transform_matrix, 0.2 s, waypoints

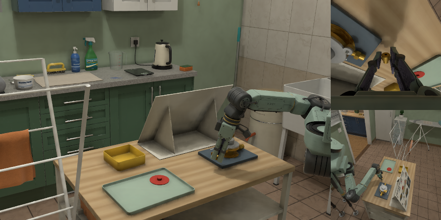R 605 -53 68, 25 4 -97, -22 97 -1, 22. Base. Camera 95 1178 681, 50 -81 -31, -85 -53 3
matrix: -0.943 -0.224 0.248 0.605 -0.221 0.974 0.043 -0.053 -0.251 -0.015 -0.968 0.068; gripper: 0.022
base: 0.000 0.000 0.000

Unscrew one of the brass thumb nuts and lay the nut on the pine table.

matrix: -0.932 0.149 0.330 0.609 0.153 0.988 -0.015 -0.050 -0.328 0.037 -0.944 0.078; gripper: 0.014
